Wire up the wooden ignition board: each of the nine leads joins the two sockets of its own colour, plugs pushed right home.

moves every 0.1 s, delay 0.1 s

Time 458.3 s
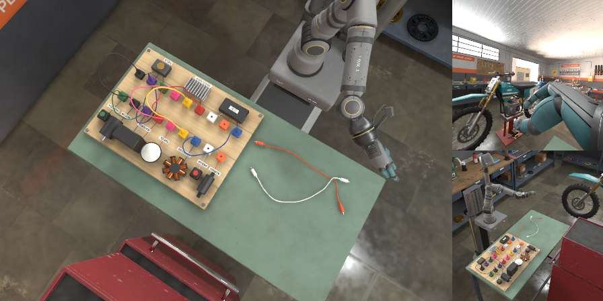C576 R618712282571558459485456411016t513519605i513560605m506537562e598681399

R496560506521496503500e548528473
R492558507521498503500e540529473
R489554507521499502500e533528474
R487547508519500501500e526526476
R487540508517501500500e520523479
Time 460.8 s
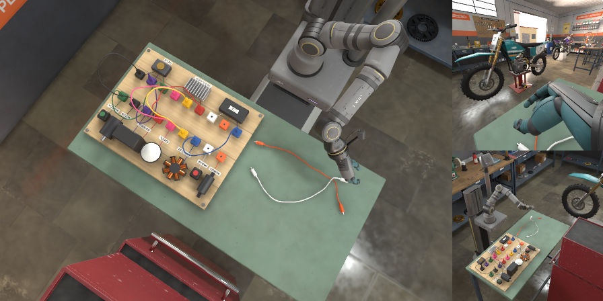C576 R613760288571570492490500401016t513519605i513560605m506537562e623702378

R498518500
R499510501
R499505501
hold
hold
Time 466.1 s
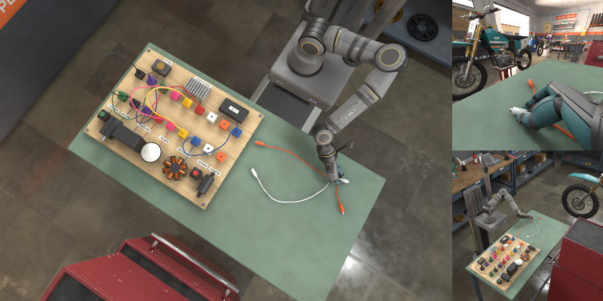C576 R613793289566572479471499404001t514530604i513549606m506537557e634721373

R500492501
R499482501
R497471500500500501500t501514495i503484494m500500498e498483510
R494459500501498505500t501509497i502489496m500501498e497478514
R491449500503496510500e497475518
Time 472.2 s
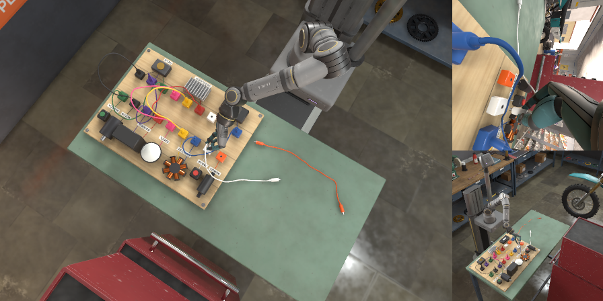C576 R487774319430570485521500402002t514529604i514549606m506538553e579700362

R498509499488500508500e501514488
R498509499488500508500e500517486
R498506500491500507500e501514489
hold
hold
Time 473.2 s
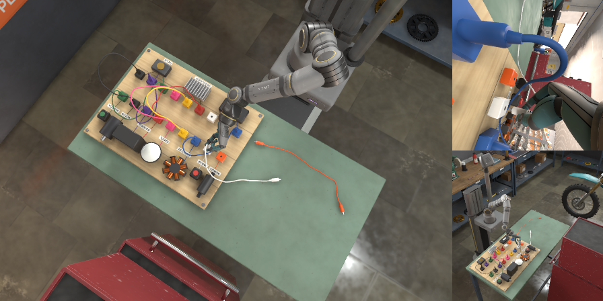C576 R486777318425561476521489403002t514529604i514549606m506538553e579705358

R499499503507500488500
R499499502506500491500
hold
hold
hold
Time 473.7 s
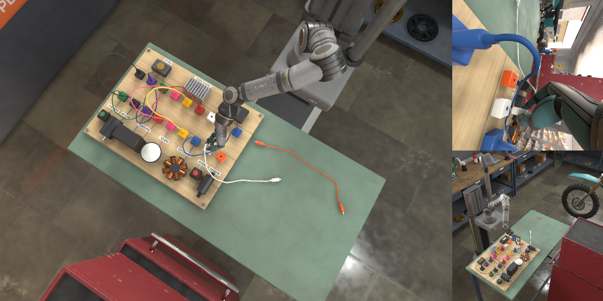C576 R486777319433572481520493402002t514529604i514549606m506538553e577702360

hold
R500500500500499500500
R501501500
R501503501
R500504501
R500505501
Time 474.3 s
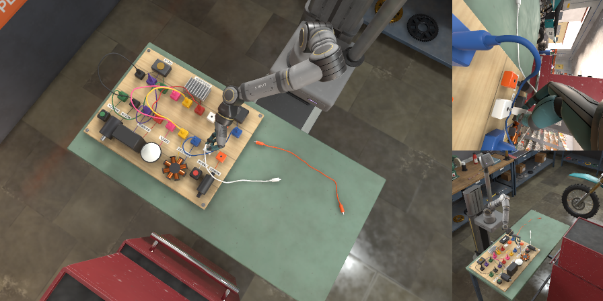C576 R487778319433572481521493402002t514529604i514549606m506538553e576702360

R499504501500498500500
R499505501500492500500
R498505502500485500500t502511496
R497505503500479500500t503513495i502486495
R497505503500476500500t503515495i502484495
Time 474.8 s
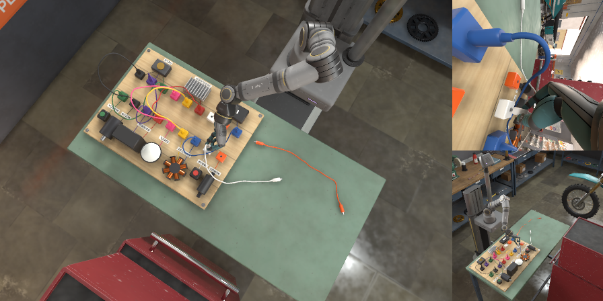C576 R487779320435571475530494405001t513530604i513550606m506538553e574703360

R497505503500474499500t503516494i503482493
R497505502501474499500t504518493i504480492
R497505503501475499500t504519492i504477490
R497505502501478499500i504478490
R498505502500491500500e490510497
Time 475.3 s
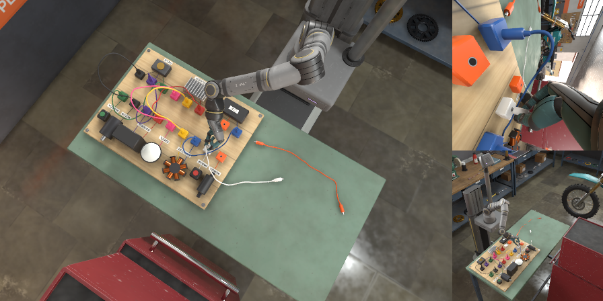C576 R486779320447572455560494420000t513531604i513550606m506538553e563707360

R499505500500506500500
R501505499500518500500
R501505499501523500500
R501505499501525499500
R500505499501526499500
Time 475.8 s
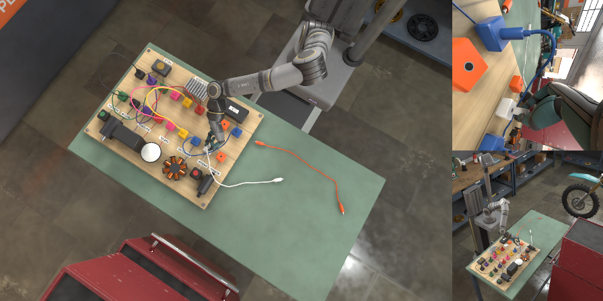C576 R487780320442571460551493414000t512531603i514550606m506538553e564707359

R500505499501527499500
R500505500501524500500t506518493
R499505501501511500500
R498505503501497500500
R497505503501491500500
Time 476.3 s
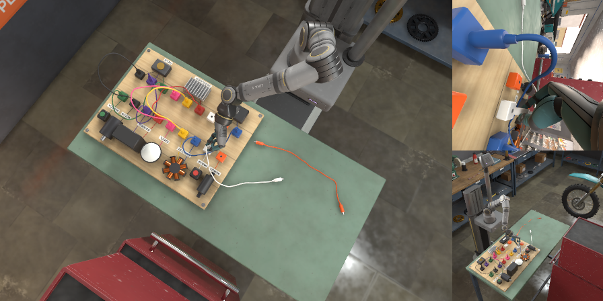C576 R487780319434571477526493404000t511531603i514550606m506538553e574703360

hold
hold
Rt507517493i503477490
hold
hold
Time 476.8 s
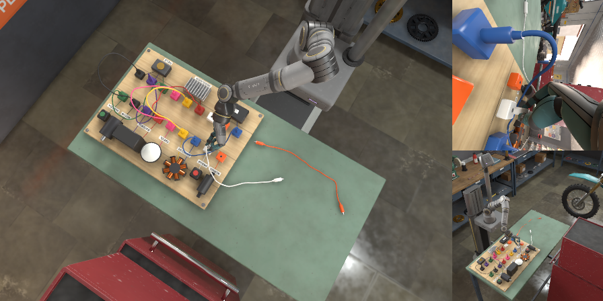C576 R487780320436571472533493406000t512532603i514550606m506538553e571704360

R498506501501492499500t507525488i506469484e492508496
R497506502501485499500t508527486i507468482
R497507502501478499500t507528486i507467482
R496507503501476500500
R497507502501474500500
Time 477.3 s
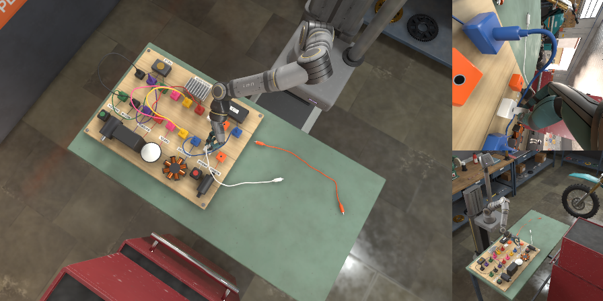C576 R487780320441571463547493412000t513532603i513550606m506538553e568706359

R497508502501477500500
R498508501501489499500
R499508500501505499500
R500508499501517499500t504527486i507466481
R501508498501523499500e525492496
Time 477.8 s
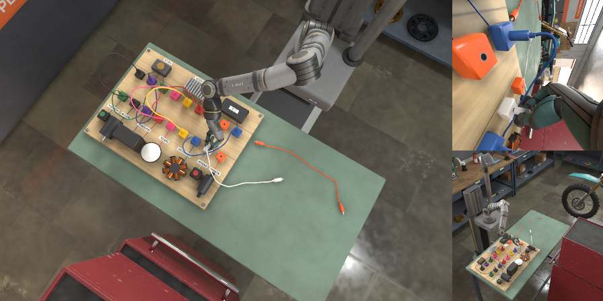C576 R486780320448571453561493421000t512532603i513551606m506538553e560709360

R501507498501525500500
R501505499501523500500
R499505500501511500500
R498505501501496500500
R497506502501484500500t508528485i507467481
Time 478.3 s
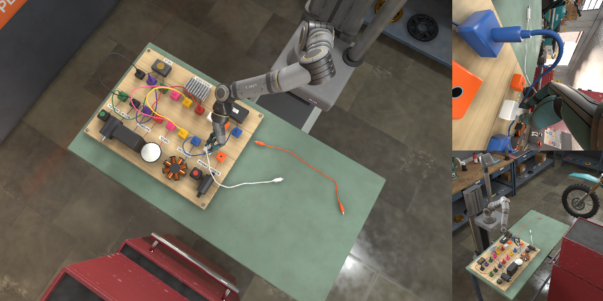C576 R487781320438571468539493408000t509532603i513550606m506538553e569706359

R496506503501479500500
R497504502501483499500
R498502501t506522490i505474488
R498501500t501508497i501490497
R499500500t499499500i500501500
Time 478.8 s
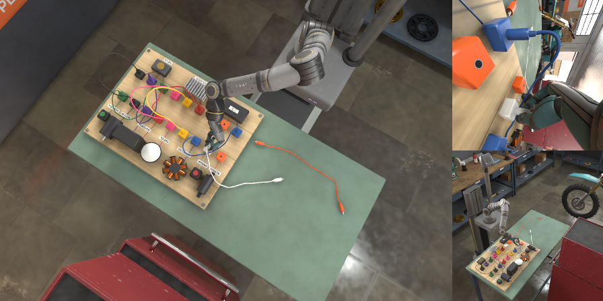C576 R487781320446572456557493418000t511532603i513550606m506538553e563708360

Rt499499500
R499499499t499498500i500501499
Rt500498500i500501500
Rt500494500i499505499m500500501
Rt502490500i500507499m500500502
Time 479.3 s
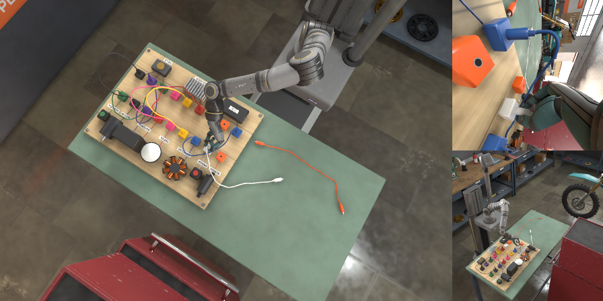C576 R486781320446572457557494418004t510529604i513553606m506538553e563708360

Rt502493500i500504499m500499506
Rm500499504
R500499501t501497501i500502500m499499506
R502496503i500501500m499500502
R505491505i500501500m500500502
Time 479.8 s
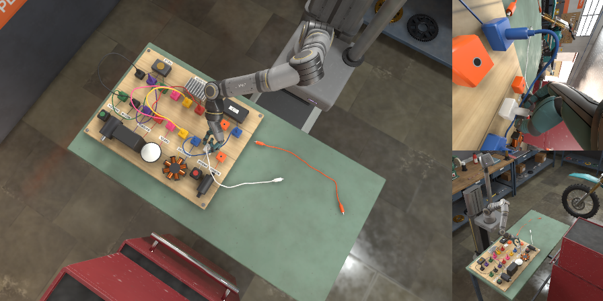C576 R486781320446572456557494418015t512520604i513559605m505536559e563708360

R509486508m500500502
R512483510
R514480512m500500502e515484508
R514479513
R511483510
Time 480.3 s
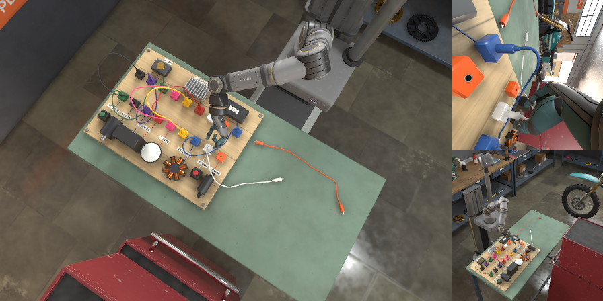C576 R491775323446572456557494418017t512519605i513560605m505536562e566703362

R507488507
hold
hold
hold
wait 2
R501496501
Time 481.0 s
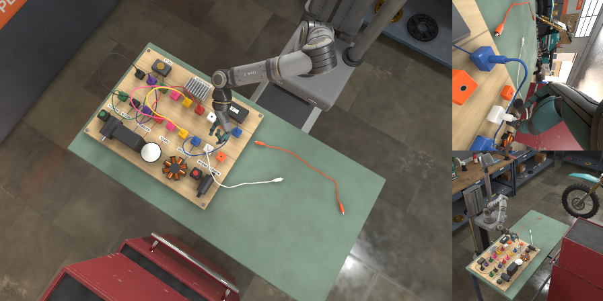C576 R493771325446572456557494418017t512519605i513560605m505536562e570700364

R503490502
R506482505
R510475506
R515469504503501496500
R520467499507503491500e524483516
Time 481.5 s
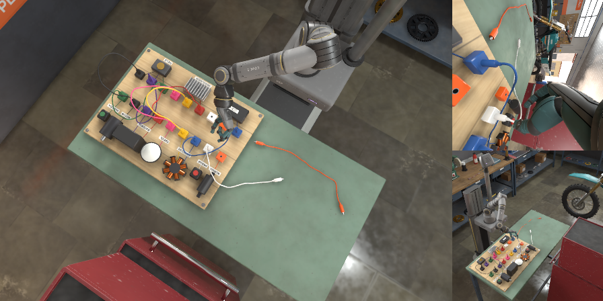C576 R495766327446572457557494418017t512519605i513560605m505536562e572697367

R525470492511505485500
R529475487513506482500
R531482482514507480500
R531487479514507480500
R532492476514507479500
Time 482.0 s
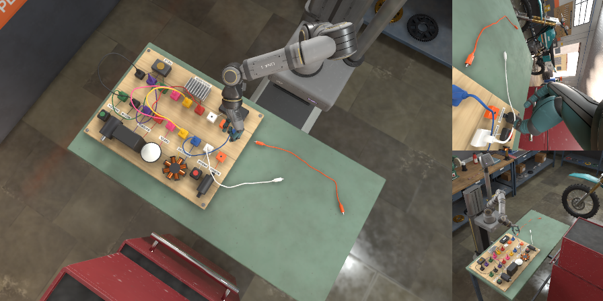C576 R506756323460587471550495414017t512519605i513560605m505536562e582692371

R532495475514507479500
R532497474513507478500
R531498474513507478500
R530499474512507478500
R530500474511507477500
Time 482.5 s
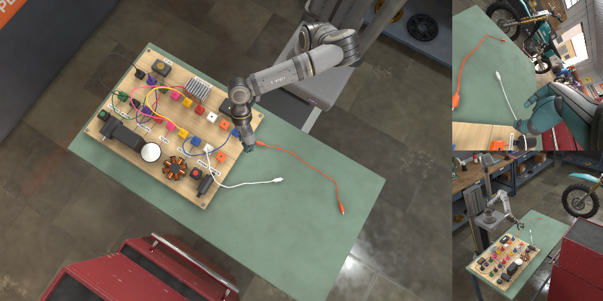C576 R520754313486599491541497409017t512519605i513560605m505536562e585694367

R530501474511507477500
R530501474510506477500e492516484
R530502474510506477500
R531504475509506477500
R530507475509507476500
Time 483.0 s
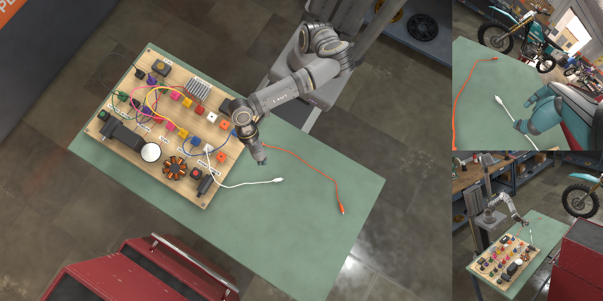C576 R532755303517598505532499405017t512519605i513560605m505536562e582700362

R530509476508507476500
R528514476507507476500
R526518478507506476500
R523524481506506476500
R519527484506506477500
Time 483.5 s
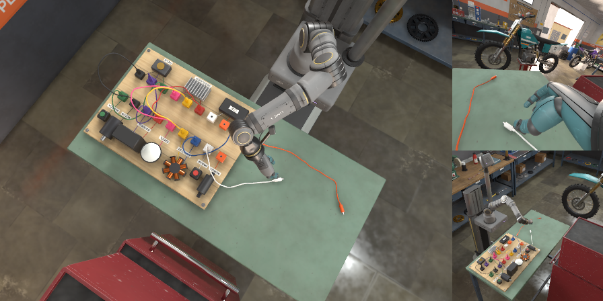C576 R545759293548587511523500403017t512519605i513560605m505536562e578706357

R513524489504505481500
R508518493503504485500
R505511496
R502507498
R501504499
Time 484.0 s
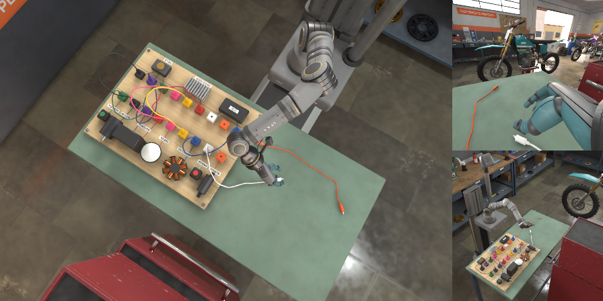C576 R550767289567573512517500402017t512519605i513560605m505536562e573713353

hold
hold
hold
hold
R499513501500500499500
R499528501500500498500
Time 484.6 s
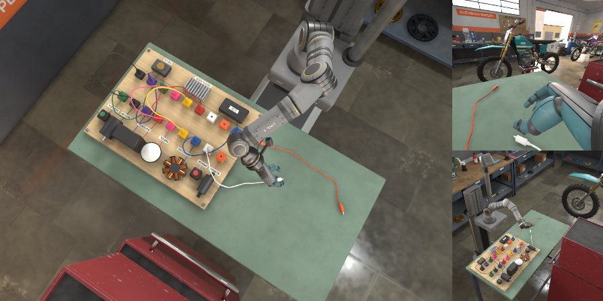C576 R550768289567573512517500401017t512519605i513560605m505536562e573714353

R499544501501499497500
R498551500
R499549500500499498500
R499542501500500499500e495525492
R499530501
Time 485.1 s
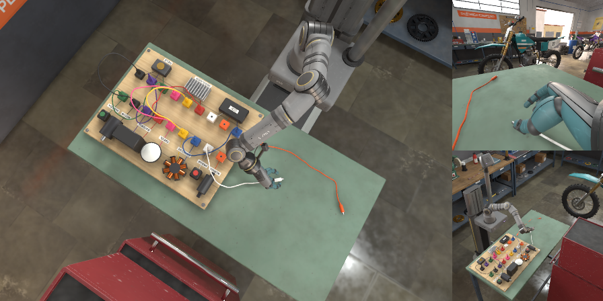C576 R550784289569571513518500402017t512519605i513560605m505536562e569721350

R499520501
R499511500
R500507500
hold
hold
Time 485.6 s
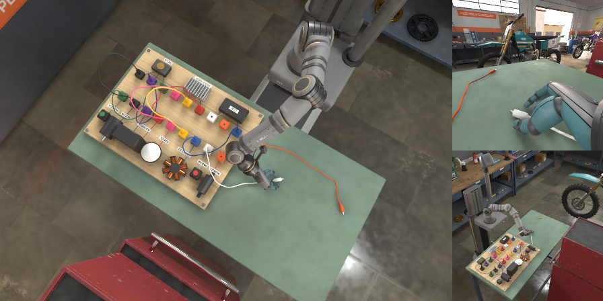C576 R550791289570571513518500402017t512519605i513560605m505536562e569727349

hold
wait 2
R499502501
R498505501t500504500i500497500
Rt500506500i500495500
R499503501t500506500i500495500
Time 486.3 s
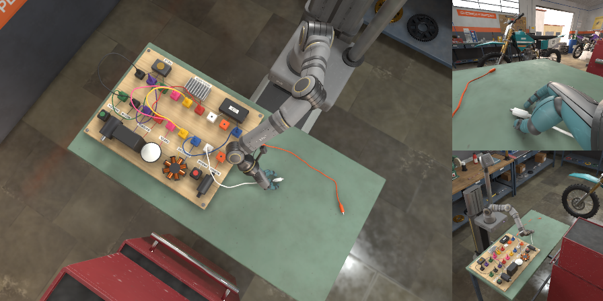C576 R550792289570571513518500402015t513520605i513559605m505536562e568727349

Rt499506500i500495500
Rt499506500i500494500
Rt499506500i500493500
Rt499506499i500493499
Rt499506499i501492499
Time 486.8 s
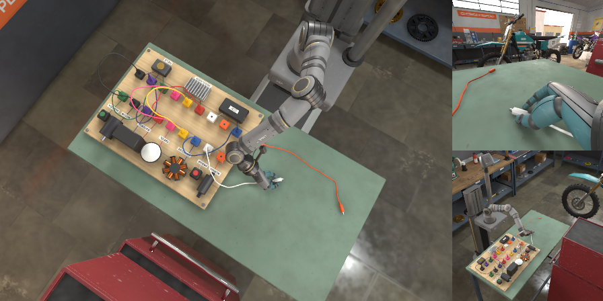C576 R550792289570571512518500402005t514528605i513554606m505536562e568728349

Rt499506499i501492499
Rt499504498i500494498
Rt500512496i502487495m500500498
Rt501519492i503480491m500500497
Rt501520491i503480491
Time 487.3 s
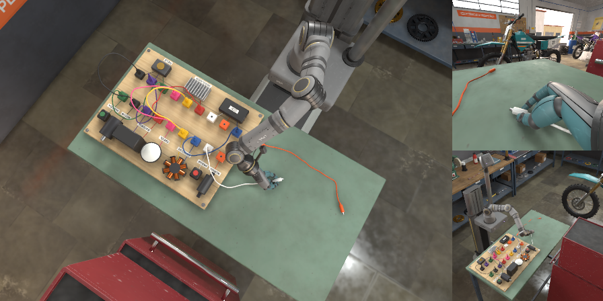C576 R550793289570571513518500402000t514530604i514550606m505536561e568728349

Rm500500497
Rt501519492i502480491
Rm500500497
hold
hold
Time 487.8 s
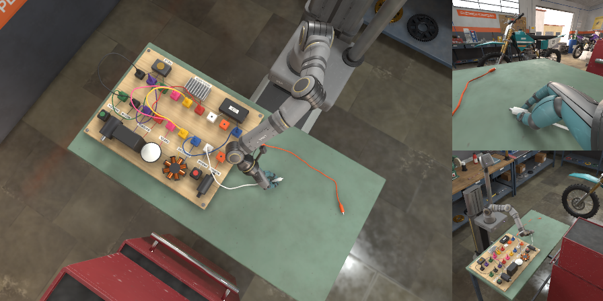C576 R550793289570571513518500402000t514531604i514550605m505537557e568728348

Rm500500498
R499499500
R499495500
R499487500m500501498
R500476501500500501500t502517494i503484494
R499464502499500505500t501511497i502489497
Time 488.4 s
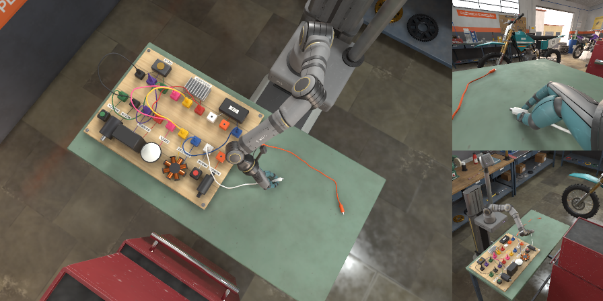C576 R550791289570571513518500402000t514531604i513550605m505537554e568727349

R499451502497500511500t501509497i501491497
R496442506496499517500
R491437512495499521500t501511496i502488496
R483437520495499524500t501514495i502486495e528457522
R475440528495499525500t502516494i503485494e525460524
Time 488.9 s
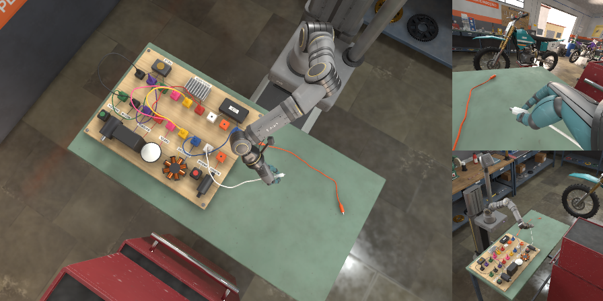C576 R548771291555583510518500402001t514530604i513550606m505538553e576713353

R469446534495500525500t502517493i503483493e522464525
R465451538495500525500t502519492i503481492e518468527
R462457542495499525500t502520492i503480492e515472527
R458465544495499526500e512476526
R456475547495499525500i503480491e510479523
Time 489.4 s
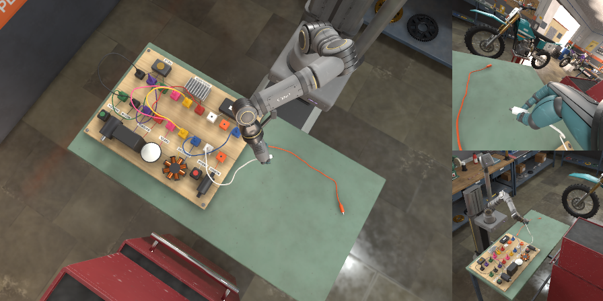C576 R535752305523597504519500402000t514531604i515550606m505538553e584699363

R453485549495499525500
R452492550495499525500
R452497551495499526500
R452499551495500526500
R452501552494500526500
